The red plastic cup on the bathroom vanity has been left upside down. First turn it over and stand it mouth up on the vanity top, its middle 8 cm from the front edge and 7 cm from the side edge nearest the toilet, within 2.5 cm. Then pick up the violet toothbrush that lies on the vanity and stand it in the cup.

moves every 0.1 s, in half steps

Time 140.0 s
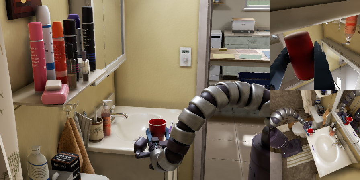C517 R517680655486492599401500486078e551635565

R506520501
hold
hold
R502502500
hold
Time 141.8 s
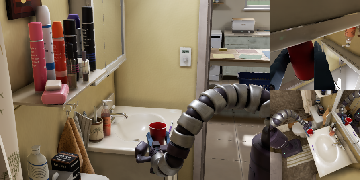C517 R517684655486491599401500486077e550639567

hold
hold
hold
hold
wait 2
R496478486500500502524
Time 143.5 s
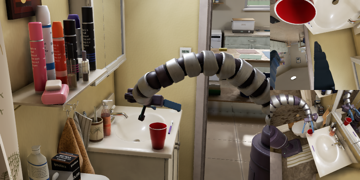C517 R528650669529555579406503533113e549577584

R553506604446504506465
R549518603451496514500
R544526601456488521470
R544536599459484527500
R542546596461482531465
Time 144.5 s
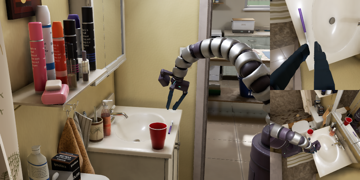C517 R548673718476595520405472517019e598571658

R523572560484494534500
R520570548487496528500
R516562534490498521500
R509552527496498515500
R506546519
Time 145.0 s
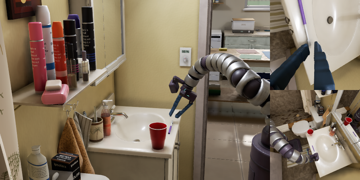C517 R552689729456589509413455518019e606593672

R503528508502500502500
R502512500
hold
hold
hold
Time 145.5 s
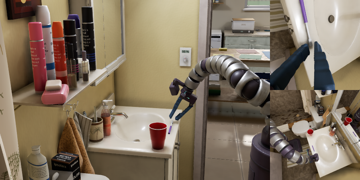C517 R553692730456589509413455518019e606596673

hold
R500500498
R499502494
R499504490
R497506490
R497508494
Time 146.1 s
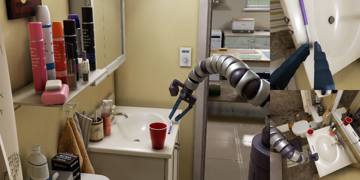C517 R552693728456589509413455518019e606595673

R500510498500502500500
R498510498
R498510498
R498508498
R498508500
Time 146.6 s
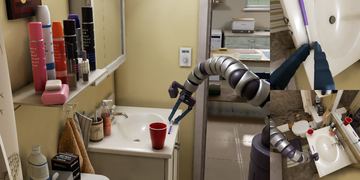C517 R551696728456589510413455519019e605597673

R496508498
R498510498
R498510498
R498510500
R502500498
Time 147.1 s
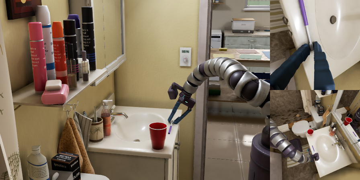C517 R551698729456589509413455519018e604599673

R500498498
hold
hold
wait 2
R502504498500500500494
R502508498
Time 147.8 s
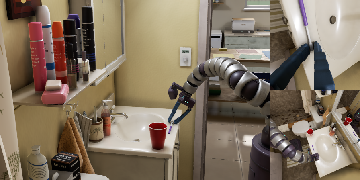C517 R550698729456589510413455519018e604599673

R500512498
R500510498
R500508498
R500508498500500502496
hold
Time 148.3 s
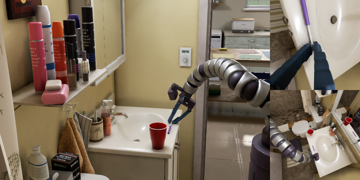C517 R551699729456589509413455519011e604600674

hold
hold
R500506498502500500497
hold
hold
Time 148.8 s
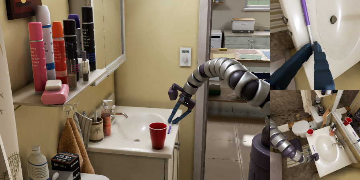C517 R550699729455589510413454519010e604600673

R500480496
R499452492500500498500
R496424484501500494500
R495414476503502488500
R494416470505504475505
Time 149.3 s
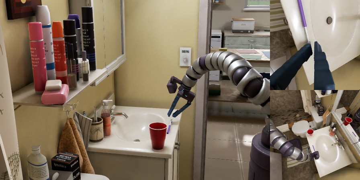C517 R550685726459591512411458519005e605588669

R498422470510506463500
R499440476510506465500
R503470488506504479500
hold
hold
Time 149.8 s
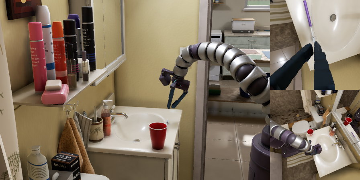C517 R549673722480596519405476520006e595577661

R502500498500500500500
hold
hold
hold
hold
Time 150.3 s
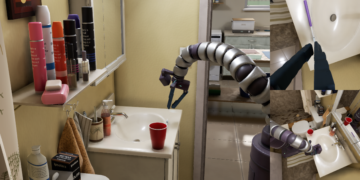C517 R549673722480596519405476520006e595577661

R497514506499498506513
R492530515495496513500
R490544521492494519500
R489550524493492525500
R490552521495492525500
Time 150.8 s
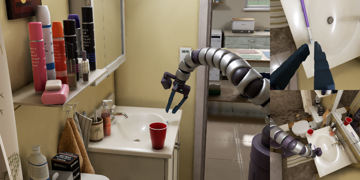C517 R547682726468594512408466517019e597586667

R492548517495494523500
R495542513496496517500
R497532508499498510500
R498516504501500506500
R500506500
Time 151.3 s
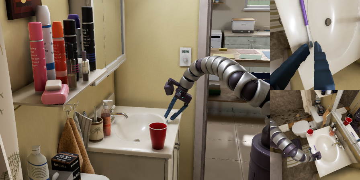C517 R545692729456589508412455516019e600597674

hold
hold
hold
hold
R502500496
hold
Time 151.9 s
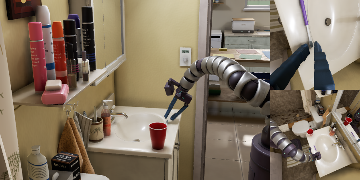C517 R545692729456589508412455516019e601597673

R500500496
R500500496
hold
hold
R502502498
R500506498
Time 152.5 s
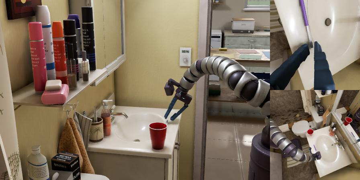C517 R545692729456589508412455516019e601597673

R498510498
R498510498
R498510500
R498510500
R498510498
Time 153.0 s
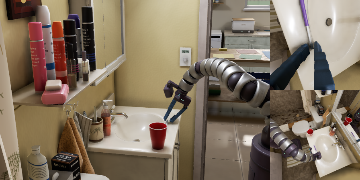C517 R544696729456589508412455516019e599599674

R498508498
R496508498
R498508500
R498508500
R498510498
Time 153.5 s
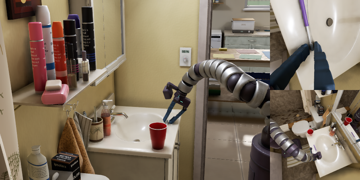C517 R543698730456589508412455516019e598601674

R498510498
R500498498
R500498498
hold
hold
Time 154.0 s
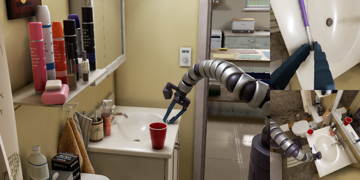C517 R543698729456589508412455516019e598601674

hold
hold
R504504498500498502493
R506508497
R508510497500500500500
R508506497
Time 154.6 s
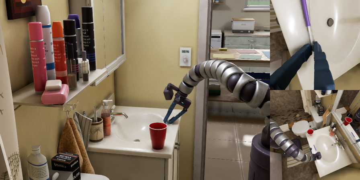C517 R544699729455589508412455516011e599602675

R506506497
R504506498500500500497
R504506498
hold
hold
R504500500
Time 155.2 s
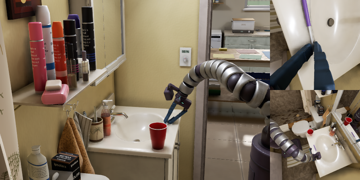C517 R544700729455589508412454516008e599602675

R504496500
R502490498
R500480496
R500460496
R499440492502500500500
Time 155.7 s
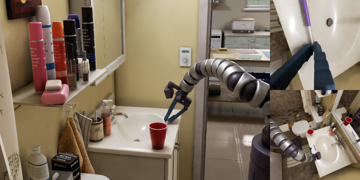C517 R545695729455589508412454516008e600599674

R498422484503500496500
R497414476505502489500
R499416474510504483500
R503424475513506476500
R505430473517508474500
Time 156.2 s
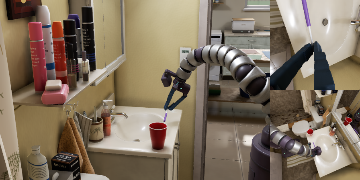C517 R544674723466593517408464515008e600578664

R503428471519510472500
R501424462522510467500
R499416456526514463500
R497412444530516464500
R493410438534516466500
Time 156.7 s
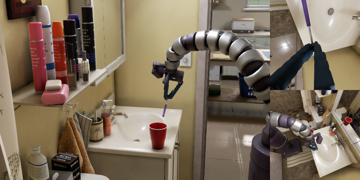C517 R544653713496591542403487520008e587558644

R490416431536516467500
R485420425539514473500
R478428416542510477500
R477438408542506481500
R470448403543502485500
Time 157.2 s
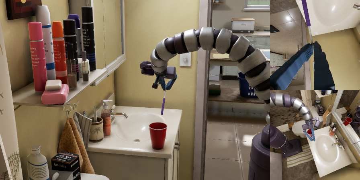C517 R540632693519567572404499527008e569553608

R468458403543498487500
R469476405539494487500
R471492413533494488500
R473502429523494491500
R480510448515496494500
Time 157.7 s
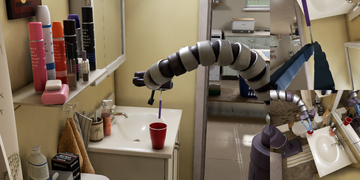C517 R532625670519537591402500521008e561565576

R490508471
R499506490
hold
hold
hold
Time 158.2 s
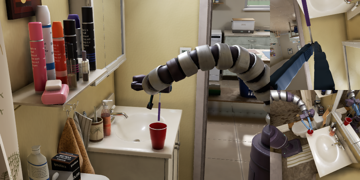C517 R530626667519534592402501520008e559568573

hold
R502502500
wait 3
R502524496
R499550492
R499570488
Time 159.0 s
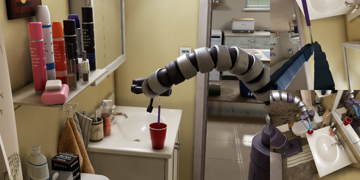C517 R530632666519534592402501520008e558572572

R498578484
R498584484
R498584484
R498574486
R499560488
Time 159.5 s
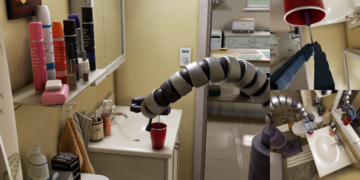C517 R529653662520533592402501521008e552587570

R499544492
R501530494
R502514498
R502504500
hold
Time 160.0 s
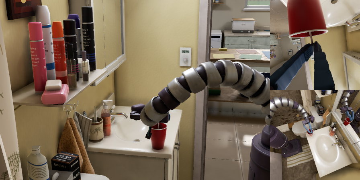C517 R529660661519534592402501520008e550592570

hold
hold
hold
R502498500
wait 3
R502500500500500500526
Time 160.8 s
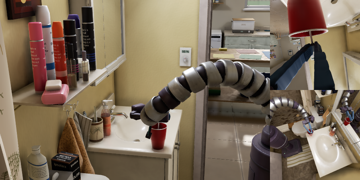C517 R529660661519534592402501520008e550591570

hold
hold
hold
hold
hold
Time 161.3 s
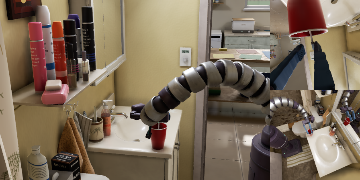C517 R529660661519534592402501520034e550591570

R499494488500500500506
R492482467
R487468445500500500514
R486452431
R488442431500500500507
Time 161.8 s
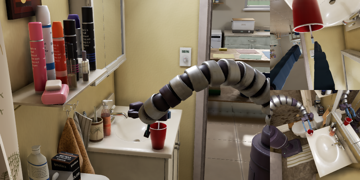C517 R526653650519535592402501520050e552587563

R492440436
R494448448502500500503
R495458462
R501472478
hold
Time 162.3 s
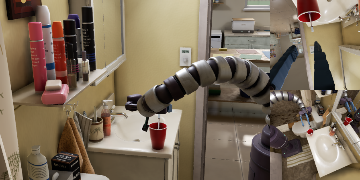C517 R524640638519534592402501519060e555580555

hold
hold
R502500500
hold
hold
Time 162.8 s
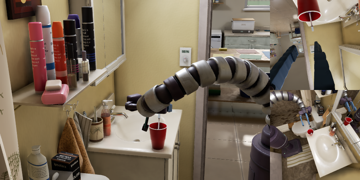C517 R524640638519534592402501520060e555580554

hold
hold
hold
hold
hold
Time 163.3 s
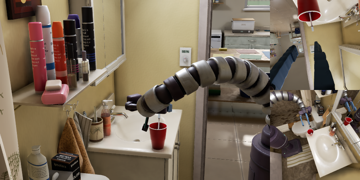C517 R524640638519534592402501520060e555580554

done
